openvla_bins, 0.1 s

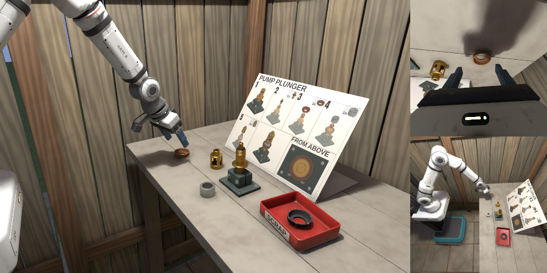R -98 11 964, 34 66 67, -72 -27 64, 77. Camera 463, -1 -92 -39

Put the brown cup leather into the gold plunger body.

128 129 129 128 127 127 179
